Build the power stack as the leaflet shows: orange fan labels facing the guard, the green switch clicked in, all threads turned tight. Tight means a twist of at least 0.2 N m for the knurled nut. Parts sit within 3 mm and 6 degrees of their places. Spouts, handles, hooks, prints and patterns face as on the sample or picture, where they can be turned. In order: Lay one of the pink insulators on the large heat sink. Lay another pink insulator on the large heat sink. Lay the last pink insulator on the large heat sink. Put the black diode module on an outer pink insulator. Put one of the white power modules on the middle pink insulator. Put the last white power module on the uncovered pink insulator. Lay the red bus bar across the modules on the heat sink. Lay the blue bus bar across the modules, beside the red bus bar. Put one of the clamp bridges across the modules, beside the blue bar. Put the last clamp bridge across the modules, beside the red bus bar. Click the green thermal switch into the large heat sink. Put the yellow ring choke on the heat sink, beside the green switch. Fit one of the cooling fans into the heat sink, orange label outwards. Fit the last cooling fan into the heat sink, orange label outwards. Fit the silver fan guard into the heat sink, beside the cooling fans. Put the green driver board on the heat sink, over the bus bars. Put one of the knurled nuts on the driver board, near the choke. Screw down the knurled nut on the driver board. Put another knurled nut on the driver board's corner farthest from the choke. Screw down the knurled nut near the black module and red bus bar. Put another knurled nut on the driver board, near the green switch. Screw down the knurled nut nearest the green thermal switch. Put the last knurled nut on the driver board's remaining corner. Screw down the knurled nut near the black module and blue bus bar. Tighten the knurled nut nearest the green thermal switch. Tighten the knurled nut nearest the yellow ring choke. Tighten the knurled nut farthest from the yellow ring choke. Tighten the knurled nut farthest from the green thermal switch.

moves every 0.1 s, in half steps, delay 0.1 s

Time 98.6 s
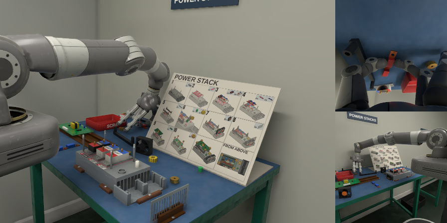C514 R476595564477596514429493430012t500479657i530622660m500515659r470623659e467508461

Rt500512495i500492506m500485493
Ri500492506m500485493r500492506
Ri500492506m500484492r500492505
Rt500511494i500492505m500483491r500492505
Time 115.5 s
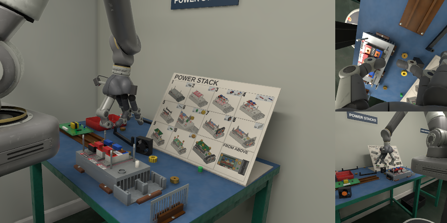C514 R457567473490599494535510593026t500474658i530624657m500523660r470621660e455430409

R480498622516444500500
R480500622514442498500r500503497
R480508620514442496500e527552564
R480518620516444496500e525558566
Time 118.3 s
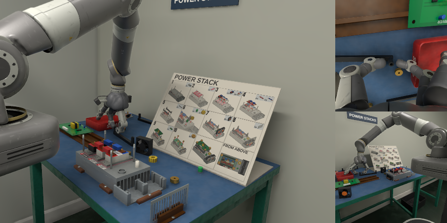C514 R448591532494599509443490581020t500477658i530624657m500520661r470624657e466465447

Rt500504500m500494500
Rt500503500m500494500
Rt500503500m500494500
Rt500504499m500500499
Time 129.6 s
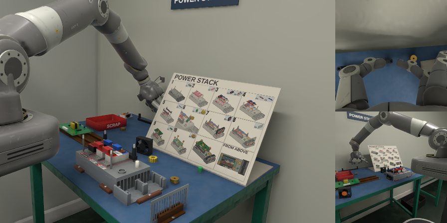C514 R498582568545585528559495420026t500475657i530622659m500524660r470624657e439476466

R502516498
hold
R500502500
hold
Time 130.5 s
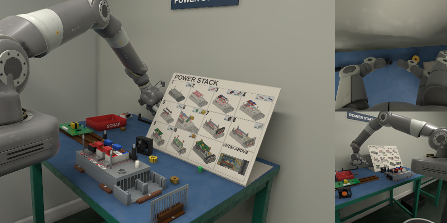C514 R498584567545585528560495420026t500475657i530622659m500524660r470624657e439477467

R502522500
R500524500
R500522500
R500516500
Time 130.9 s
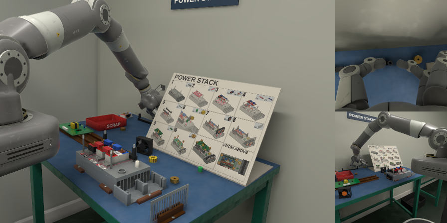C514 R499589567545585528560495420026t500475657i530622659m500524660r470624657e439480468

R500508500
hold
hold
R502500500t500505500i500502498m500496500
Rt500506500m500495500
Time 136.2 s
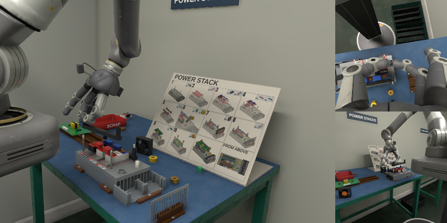C514 R437560451456585472444498583006t500482657i530594676m500511659r470594676e470436395

hold
hold
hold
hold
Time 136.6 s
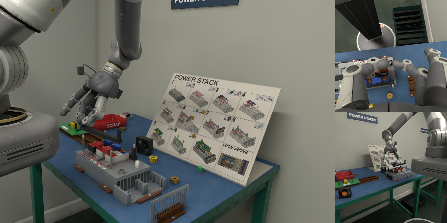C514 R437561450456585472443498582006t500482657i530594676m500511659r470594676e471437396

hold
R500500498500504498500
R500500498502508498500
R498498500504514496500t500513492m500480488
R498498500506518494500
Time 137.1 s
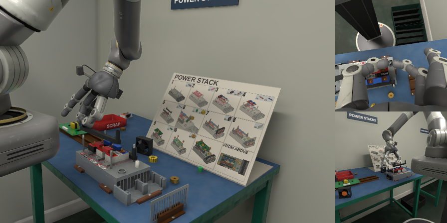C514 R437561450456586476449498586006t500482657i530594676m500511659r470594676e469435394

R498502500504516496500
R498506500504510498500
hold
hold
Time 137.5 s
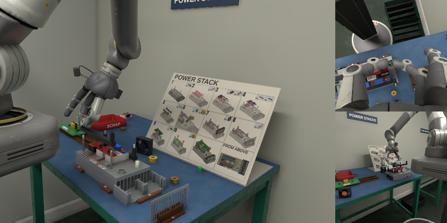C514 R436562450455588482456496590006t500482657i530594676m500512659r470594676e467433391

hold
hold
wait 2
R500502500
R500506500498502500500
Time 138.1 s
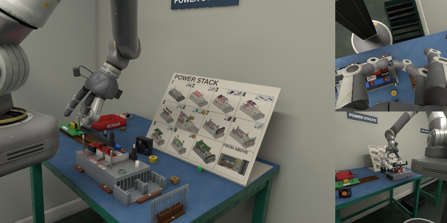C514 R436561451455588482456496590006t500482657i530594676m500512659r470594676e467433391

R500510500
R500512500
R500510500
R500510500
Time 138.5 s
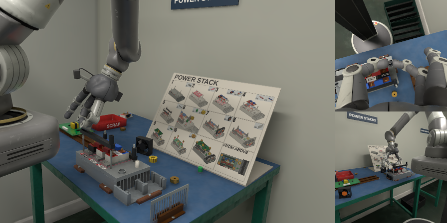C514 R436564450455587482456496590006t500482657i530594676m500512659r470594676e469434392

R500510500
R500510500
R500510500
R500512500
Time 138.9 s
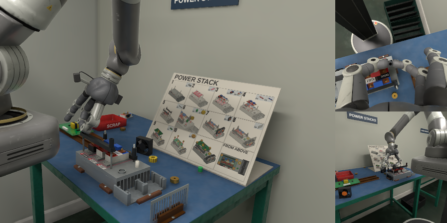C514 R436566451455587482456496590006t500482657i530594676m500512659r470594676e470436394

R500510500
R500510500
R500510500
R500510500
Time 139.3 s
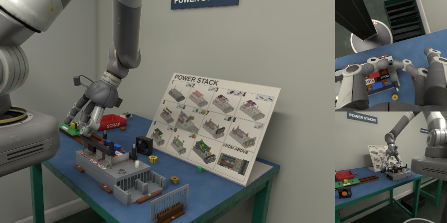C514 R436569450455587482456496590006t500482657i530594676m500512659r470594676e472437395

R500510500
R500510500
R500510500e514510498
R502510500e514510498
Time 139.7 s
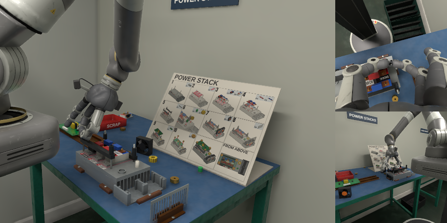C514 R436571451455587482456496590006t500482657i530594676m500512659r470594676e474439396

R502510500e508506504
R500512500500500500500e506504506
R500512500e504504506
R500510500
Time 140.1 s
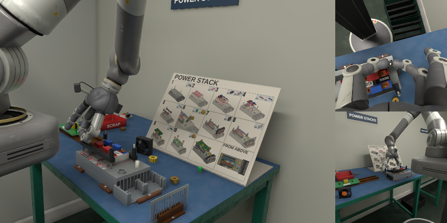C514 R436574451455587482456496590006t500482657i530594676m500512659r470594676e476441397

R500510500
R500510500
R500508500t500507497m500489495
Rt500499500m500499500
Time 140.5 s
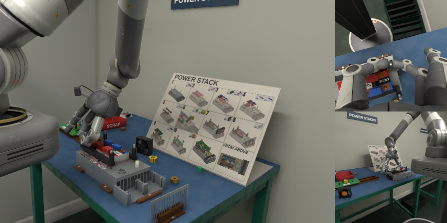C514 R436576451455587482457496590006t500482657i530594676m500512659r470594676e477442398

Rt500498500m500501500
Rt500497499m500502499
Rt500497499m500503499
Rt500495500i500509496m500507500r500509496
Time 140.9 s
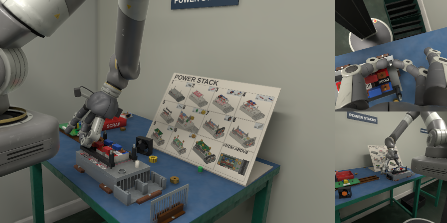C514 R436577451455587482456496590011t500479657i530594676m500514660r470594676e477442398

Rt500496501i500517491r500517491
Rt500499501i500517491r500517490
Ri500516489r500516489
Ri500514490r500514490
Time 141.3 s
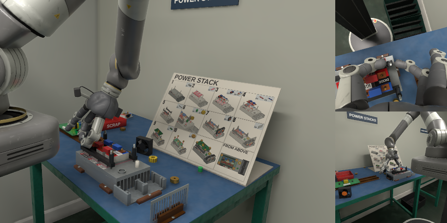C514 R436577451455587482456496590021t500476657i530611668m500520660r470610668e477442398

Ri500511491r500511492
Ri500507494r500507494
Ri500504497
hold
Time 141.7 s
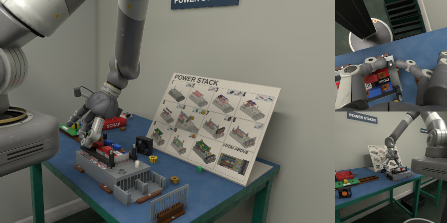C514 R436577451455587482456496590020t500477657i530623658m500521660r470623658e477442398

hold
R500492500
R500480500r500501500
R502466500500502500500
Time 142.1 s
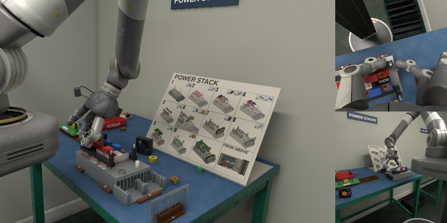C514 R437575451455587482456496590020t500477657i530625657m500521660r470624657e476441397

R508456498498508498500t500498500m500502500
R522464498492518494500
R536480499488530488500m500502500
R554492501482544484500
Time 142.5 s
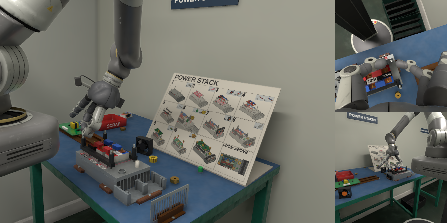C514 R440567450457589483466501594023t500475657i530625657m500522660r470625657e468434393

R566498499480554480500
R570500497480560478500
R570500497480562478500
R570500499482560480500
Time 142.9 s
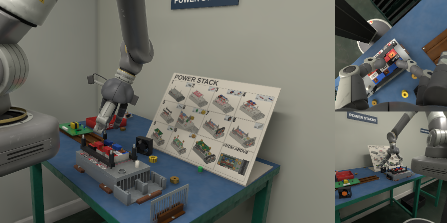C514 R455567450465593487510518598024t500475657i530625657m500523660r470625657e462430394

R572500499484562480500
R572500497486562480500
R570500497488562480500e490494502
R572498499488564480500e494496502
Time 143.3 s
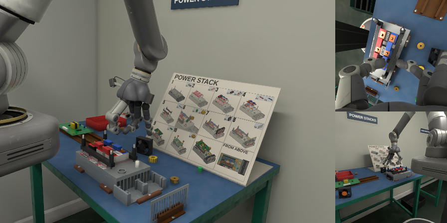C514 R471567450473596491557523579024t500475657i530625657m500523660r470625657e459429395

R572498497490564480500
R572500499492564482500
R570500499494564484500
R570500499496566484500
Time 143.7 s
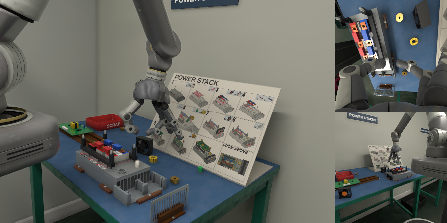C514 R488567450483598495591517538024t500475657i530625657m500523660r470625657e458429397

R570500497496566484500
R570500497498566484500
R572500499500566484500
R572502499502566486500
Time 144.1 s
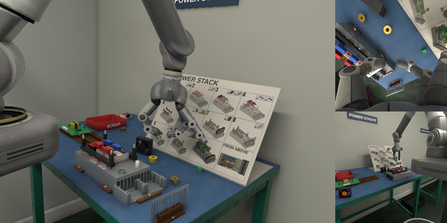C514 R504567449493600499599507487024t500475657i530625657m500523660r470625657e459430400

R570506499504566486500
R570522497506566486500e522516512
R570540497506564488500
R568558497508562490500
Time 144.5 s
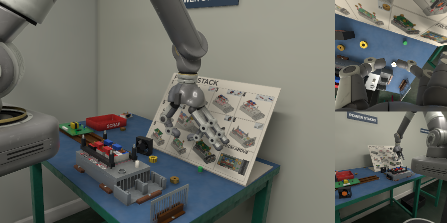C514 R520570449503600503580499439024t500475657i530625657m500523660r470625657e464433403

R562568499510558490500
R546564499508542490500
R528554498504528494500
R514536500502514496500
